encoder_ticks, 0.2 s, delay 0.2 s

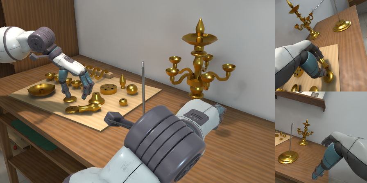R joints 28 44 34 112 85 -79 -9, 602 -497 277, 29 43 -86, 88 23 41, 119, tips 21 -14 152, 30 130 154, 6 130 155. L joints 52 61 -35 124 60 -63 11, 612 231 98, 2 -2 -100, -80 60 -3, 46, tips 22 -25 153, 34 -92 154, 9 -91 154. Torso joints 470. Base. Camera 236 -939 664, 44 79 -42, 86 -50 -3
2364,2554,2439,3324,3013,1154,1946,119,21,-14,152,30,130,154,6,130,155,2642,2740,1648,3459,2726,1329,2176,46,22,-25,153,34,-92,154,9,-91,154,470,0,0,2048

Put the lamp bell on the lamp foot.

2364,2554,2439,3324,3013,1154,1946,119,21,-14,152,30,130,154,6,130,155,2636,2738,1646,3456,2720,1336,2174,44,22,-27,153,34,-89,154,9,-89,154,470,0,0,2048
